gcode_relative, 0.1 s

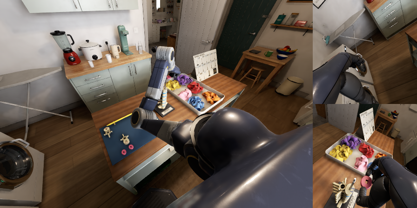R 512 -506 1173, 30 0 -96, -1 -100 0, 17, tips 17 25 106, 17 69 107, 6 45 62, -10 42 56, -22 41 51. L 494 348 1273, 0 0 -100, -100 0 0, 96, tips 15 12 123, 21 -106 124, 4 -106 125, -13 -107 122, -28 -104 102. Base. Head -40 45. Camera 94 -52 1537, 54 -46 -70, -64 -76 0

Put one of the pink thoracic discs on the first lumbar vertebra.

T1 G91 G1 X8.3 Y-0.6 Z-0.3 A0.0 B0.0 C0.0 S2.1
